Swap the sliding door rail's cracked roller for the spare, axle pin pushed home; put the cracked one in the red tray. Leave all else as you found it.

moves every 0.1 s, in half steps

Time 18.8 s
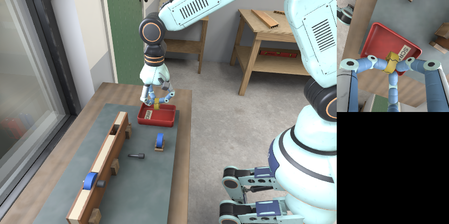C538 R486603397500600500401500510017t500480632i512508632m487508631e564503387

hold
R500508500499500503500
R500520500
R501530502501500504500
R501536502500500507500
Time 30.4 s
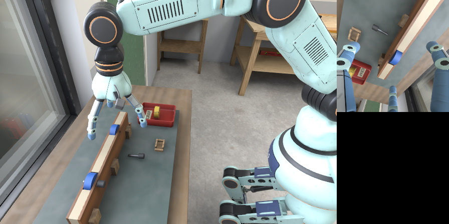C538 R462590358496600501401496511142t500421647i569540647m431540647e549516371

Rm497502499
hold
R502500499t500513500i490494500m510494500
R504500499t500513500
R509502499t500511499i491495499m509495499
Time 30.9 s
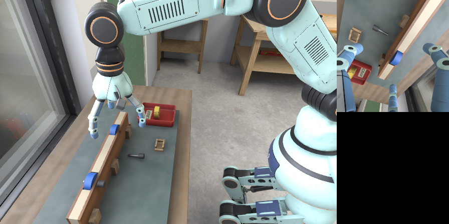C538 R462590358496600501401496511125t500430647i561535647m439535647e549516371

R515506497499500498500t500506499i492495499m508496499
R522508497t500505500i491495500m509495500
R529510497499500498500t500505500i490494500m510494500
R535514495501502497500t500506500i490494500m510494500
R540520494499502496500t500507500i490494500m510494500
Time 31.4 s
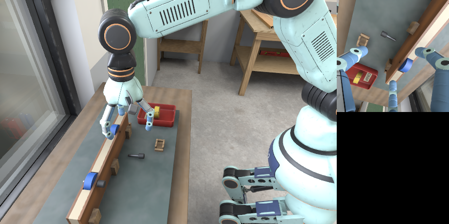C538 R470594356498600500401498512097t500439647i547527647m453527647e553512371

R537524494t500508500i490494500m510494500
R531530496t500508500i490494500m510494500
R522534497501502497500t500508500i490494500m510494500
R515538497t500508500i489494500m511494500
R508536497t500510500i489494500m511494500
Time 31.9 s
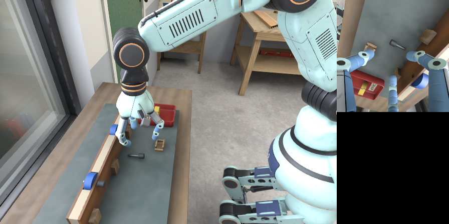C538 R476603355500600500401500513065t500452647i532518647m468519647e556509372

R502532499t500512500i489494500m511494500
R500524500t500512500i489494500m511494500
R498518501t500512500i495497500m505497500
R500512500t500512500i495497500m505497500
R500508500t500512500
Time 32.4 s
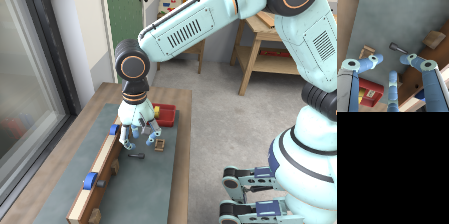C538 R477608355500600500401500513035t500471647i521512647m479512647e554511371

R500506500t500502499i495497498m506497498
R498506501t500504498i491495496m509495496
Rt500502499i498499499m502499499
Rt500506499i496498499m504498499
Rt500509498i493496497m507496497
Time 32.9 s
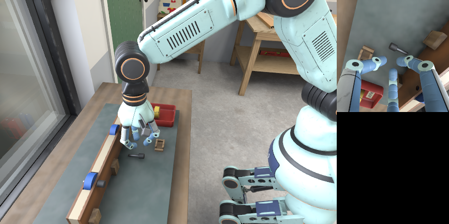C538 R476609355500600500401500513020t500479645i514508645m486508645e554511371

Rt500508497i491495495m509495495
Rt500498502i507504503m493504503
R504500495
R508502487500498500500t500495503
R514506478m496502501
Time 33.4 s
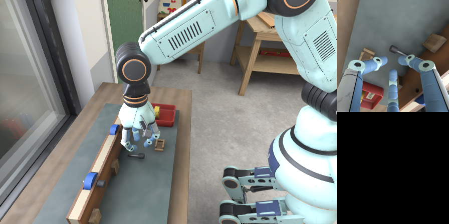C538 R477609353500600500401500512027t500479647i518511647m482511647e554511371

R519512472500498500500
R516518477500498500500
R510526486
R503528493
R499524498
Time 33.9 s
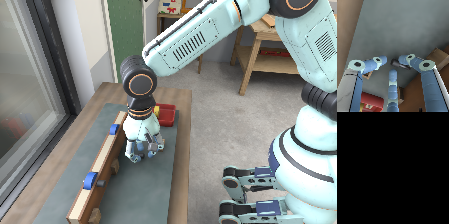C538 R480615349500600500401500511028t500478647i519511647m481511647e554511369

R500516500
hold
hold
Rt500501500i499499500m501499500
Rt500505499i494497498m505497498
Rt500508497i490494496m510494496
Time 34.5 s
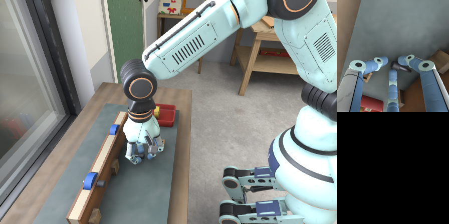C538 R480617349500600500401500511021t500481646i516509646m484509646e553512369

Rt500512494i484491492m515491492
Rt500512494i485491491m515491491
Rt500507497i487494493m513495493
Rt500503499i489496495m511497495
Rt500507497i484493491m516494492
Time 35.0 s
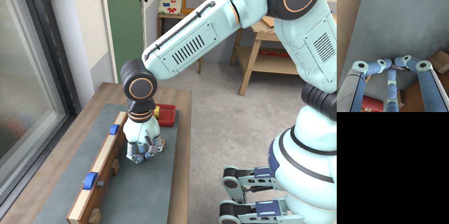C538 R480617349500600500401500511011t500488643i513505644m486505644e553512369

Rt500508496i483493490m517493491
Rt500509496
Ri483493490m517494490
hold
hold
R500492500
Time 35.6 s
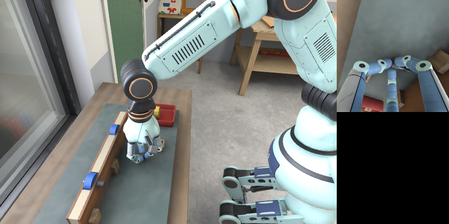C538 R480617349500600500401500511010t500489643i513505644m487505644e553512369

R501480502i482493490
R499462503499500503500
R500450507501500504500
R500450517501500509500
R497458527501500516500
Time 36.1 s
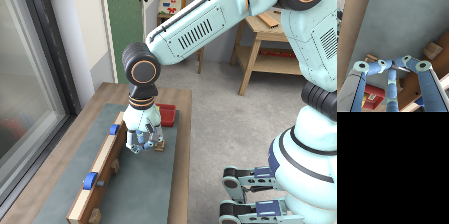C538 R480607351496600500401496511010t500489643i513505644m487505644e558507370

R493470529501500519500
R488482525503500518500
R483492517502500510500
R482498510501500504500
R488500504
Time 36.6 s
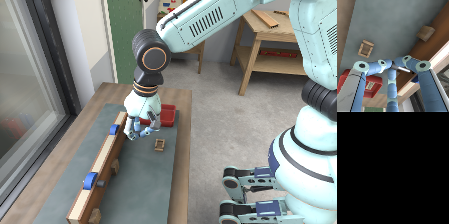C538 R476602357484599502402484511010t500489643i513505644m487505644e563503373

hold
hold
R500500500i482494489m518494490
hold
R497500499500502500500
R496500501
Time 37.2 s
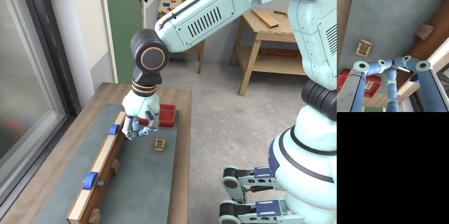C538 R476602357483599502402483511010t500490643i513505644m487505644e562504373

R493502500501502497500
R493502500
R493500500499502498500
R493500500
R491500501
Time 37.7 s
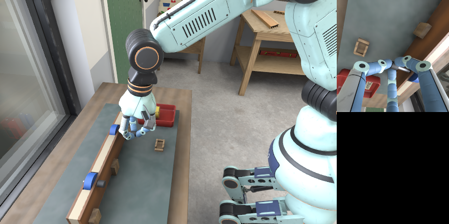C538 R474602357485599502402485513010t500489643i513505644m487505644e560505373

R491500501
R491500501
R491500501
R488500501t500508495i482495490m518495490
R488500501
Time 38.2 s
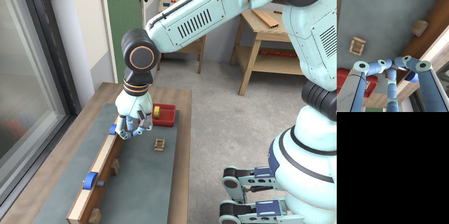C538 R471602357485599502402485513010t500489643i513505644m487505644e559507372

R490502502
R490502502
R488500501
R490500500
R491502501
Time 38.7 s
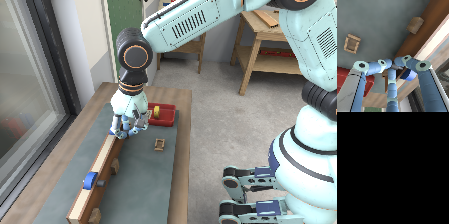C538 R469602358485599502402485513009t500490643i513505644m487506644e557508372

R494502502t500505497i486495493m514495493
Rt500502499i495499498m505499498
R500500500t500499500i501501500m499501500
Rt500497500i502502500m497502500
R500502500t500495500i504503500m496503500
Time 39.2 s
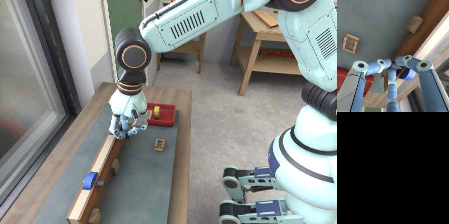C538 R468602358485599502402485513014t500487643i515506645m485506644e556509372

Rt500491502i506505501m494505501
Rt500492503i506505502m495505502
Rt500494503i506506503
Rt500496501i506506502m497503501
Ri505507502m497503502
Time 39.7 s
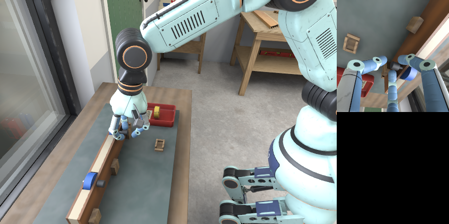C538 R468602358485599502402485513029t500477646i520509646m480510646e556509372

Rt500498500i505507502m497504502
R504502499i505507502
R513502498t500501501i502505502m502501501
R518500497t500511501i490496501m511494500
R520498498t500512500i489493499m512492499
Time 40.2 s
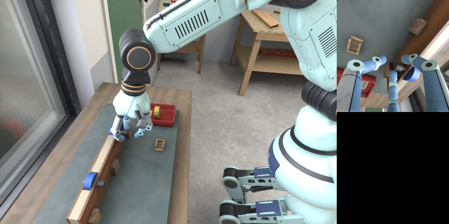C538 R470602357485599502402485513030t500479647i521514648m481512648e558507372

R516498499i488491499m507495499
Rt500506500i494495499m506496499
R497500499t500502500i498498499m503498499
R491502501t500506497i494497496m508495496
R487500502t500501500i498500500m501499500
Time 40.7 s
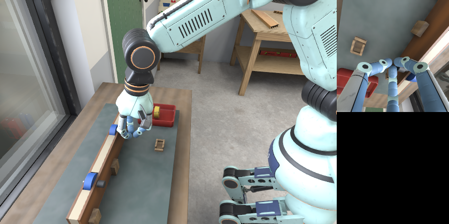C538 R472602357485599502402485513004t500490646i510505646m491505646e559506372

R487500502
R488500501
R491500501
hold
Rt500498500i502503501m498502500
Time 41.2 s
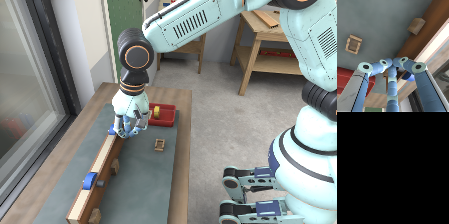C538 R469602358485599502402485513003t500490647i509503646m491504646e557508372

R504500499t500495500i505506501m495505500
R516498499t500498499i503505501m497504500
R525484497t500488499i514511500m488509500
R529470497t500478500i521513499m480511500
R522448497t500479500i520511499m480511500
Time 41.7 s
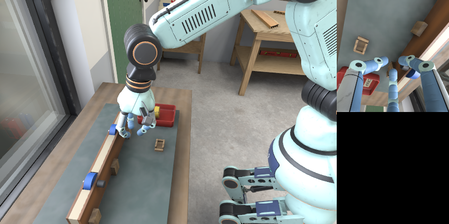C538 R474599357485599502402485513033t500476646i521514647m479512646e562504373

R513426498t500485500i513506500
R506420498
R504424499
R503442501
R503462501
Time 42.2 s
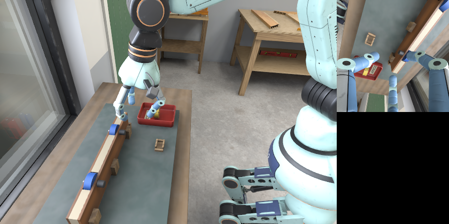C538 R476579357485599502402485513062t500461646i534519647m466520646e568499374

R500482500
hold
R500500500
hold
hold
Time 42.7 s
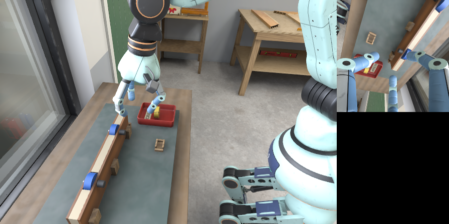C538 R476577357485599502402485513062t500461646i534519647m466520646e569499374

hold
hold
hold
hold
hold
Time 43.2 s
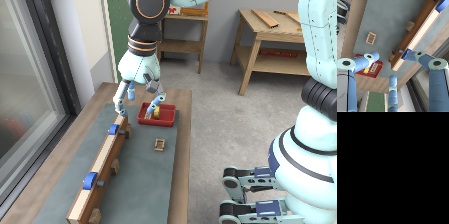C538 R476577357485599502402485513062t500461646i534519647m466520646e569499374

done
